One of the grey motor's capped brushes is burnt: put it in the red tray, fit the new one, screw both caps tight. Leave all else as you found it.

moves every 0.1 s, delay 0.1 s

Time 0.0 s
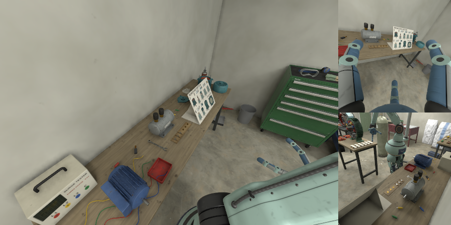C538 R606614328467518593594518530142t500418647i571541647m429541647e588525274

hold
B500499500
B500496501
B500493503
B501489505
B501485506
B501482506
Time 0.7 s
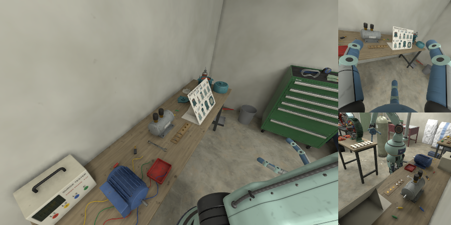C538 R606614328467518593594517530142t500418647i571541647m429541647e588525275

B501479507
B501476509
B501473511
B501470511
B501468512
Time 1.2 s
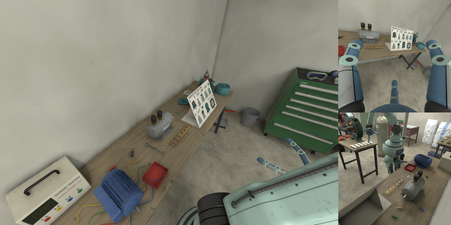C538 R606614328467518593594517530142t500418647i571541647m429541647e588525275

B501467513
B502465513
B502464513
B502463514
B502462514
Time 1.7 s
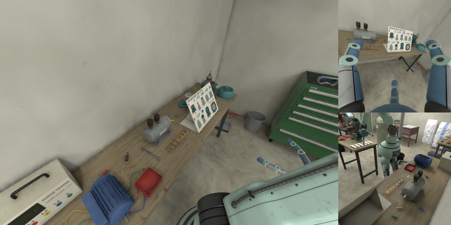C538 R606614328467518593594517530142t500418647i571541647m429541647e588525275

B502461515
B501462514
B501462514
B502463514
B502464514
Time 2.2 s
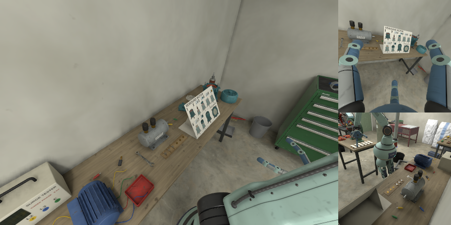C538 R606614328467518593594518530142t500418647i571541647m429541647e588525274

B502466513
B501467512
B501470511
B501472511
B501475510
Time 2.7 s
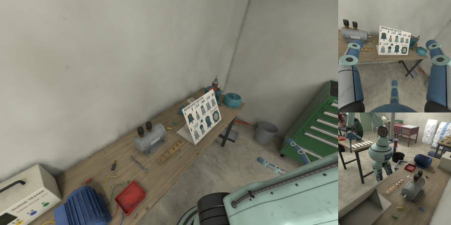C538 R606614328467518593594518530142t500418647i571541647m429541647e588526274

B501477508
B501481507
B501484506
B501487505
B500491503
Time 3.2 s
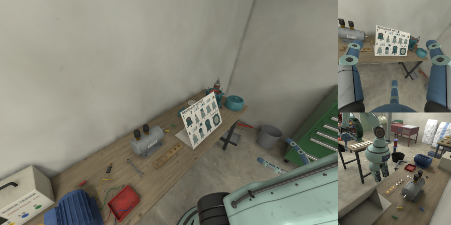C538 R606614328466518592594518530142t500418647i571541647m429541647e588526274

B500495502
hold
hold
hold
hold
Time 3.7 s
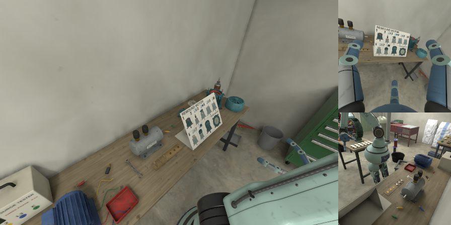C538 R606614328466518593594518531142t500418647i571541647m429541647e588526275

R500500501499500500500t500501500i499500500m501500500
R496499504496500499500t500512500i490494500m510494500
R491499509490499498500
R483498517477499496500t500510499i491495499m509495499
R476497524465499495500t500507499i491495499m509495499
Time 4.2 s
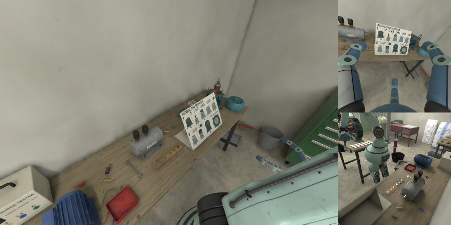C538 R604614330466525591594519530128t500428647i562536647m438536647e583522277

R469497527460501495500t500506500i490495500m510495500
R467498528460504496500t500505500i490494500m510494500
R466499527465507497500t500506500i489494500m511494500
R465499527470509497500t500507500i490494500m510494500
R462500526476510498500t500508500i490494500m510494500
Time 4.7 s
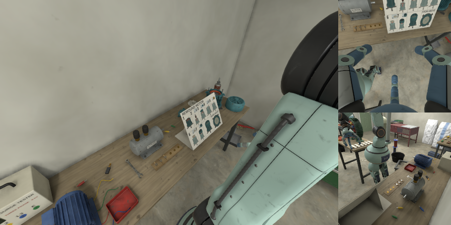C538 R588615343473579555596527509100t500438646i548528647m452528647e544508284

R458501527480511498500t500509500i490494500m510494500
R455502527482512498500t500509500i490494500m510494500
R452503529484512499500t500509500i496497500m504497500
R450503529487512499500t500511500i496497500m504497500
R447504528489512499500t500512500i497498500m504498500
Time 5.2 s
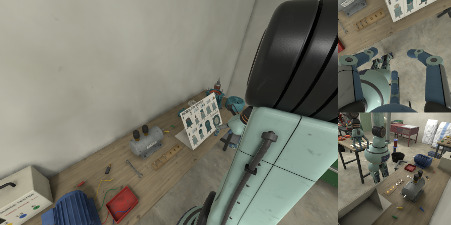C538 R565616358485596525596521480070t500451647i535520647m465520647e533508284

R445504528491512499500t500502500i495497499m505497499
R444504527492512499500t500511498i482490495m518490495
R444505527493511499500t500504499i495498499m505497499
R444505526494510499500t500514497i488493496m512493496
R444505525495510499500t500499501i509505502m491505502
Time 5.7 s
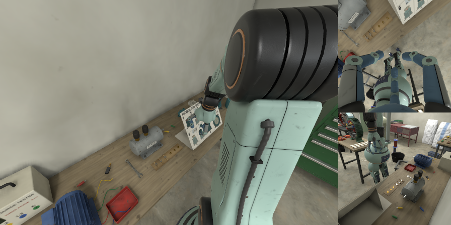C538 R535618374492599510589512457042t500465645i523513644m478513644e530510295

R443505525496509499500
R443506524497508499500t500494502m490506503
R444507524497508500500
R444507524498508500500
R444508523498508499500
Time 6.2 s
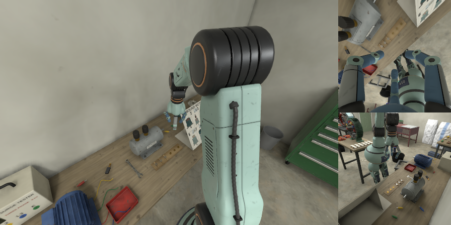C538 R505620388496600504582505442055t500464647i531518646m469518647e521516311

R444509523498507499500
R444511523498507499500
R445514522499507500500
R447518521499506500500
R456524518500505500500
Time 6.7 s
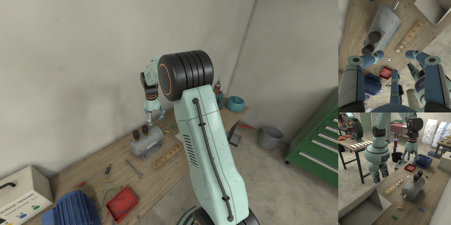C538 R474626401500600500573501432056t500464647i531518646m469518647e506529327

R467528514500504500500
R483524507
R495518502
R500509500
R501503500
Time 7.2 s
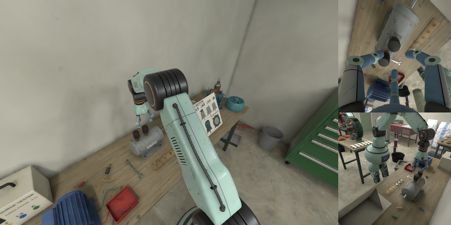C538 R459638407500600499569499428056t500464647i531518646m469518647e496542336

hold
hold
hold
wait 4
R500505503
R501511506500501500500
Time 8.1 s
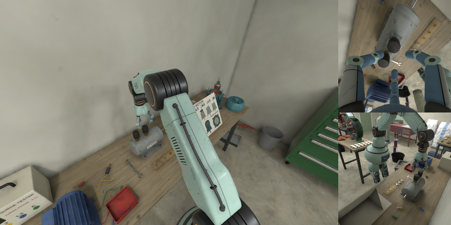C538 R459639407500600500569500428056t500464647i531518646m469518647e496542336

R502517508
R501519509
R501520507500501500500
R501517504
R500514501
